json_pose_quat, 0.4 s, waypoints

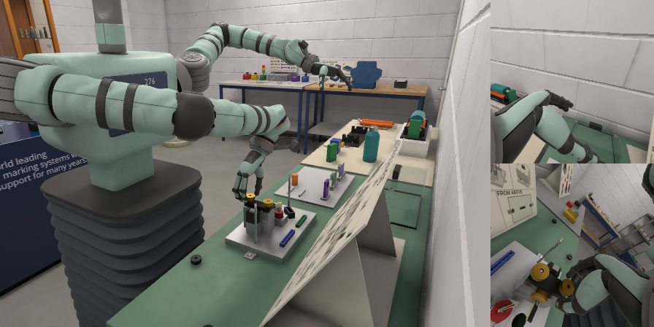R 318 116 109, -1 0 -100, -25 -97 0, 35, tips 12 15 104, 20 63 106, 5 63 105. L 408 513 340, 49 -59 -64, -77 -64 0, 81, tips 13 9 104, 18 -86 105, 4 -88 105. Base. Camera 682 -500 469, -49 80 -36, 86 52 -2
{"right": {"position": [0.318, 0.116, 0.109], "rotation": [0.000, -0.992, 0.128, 0.007], "gripper": 0.035, "thumb": [0.012, 0.015, 0.104], "index": [0.020, 0.063, 0.106], "middle": [0.005, 0.063, 0.105]}, "left": {"position": [0.408, 0.513, 0.340], "rotation": [0.179, 0.820, -0.385, 0.384], "gripper": 0.081, "thumb": [0.013, 0.009, 0.104], "index": [0.018, -0.086, 0.105], "middle": [0.004, -0.088, 0.105]}, "base": [0.000, 0.000, 0.000]}

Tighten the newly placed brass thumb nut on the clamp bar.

{"right": {"position": [0.318, 0.115, 0.109], "rotation": [0.002, -0.989, -0.149, 0.001]}, "left": {"rotation": [0.179, 0.820, -0.386, 0.384], "thumb": [0.013, 0.009, 0.103], "index": [0.018, -0.088, 0.105], "middle": [0.004, -0.087, 0.105]}}
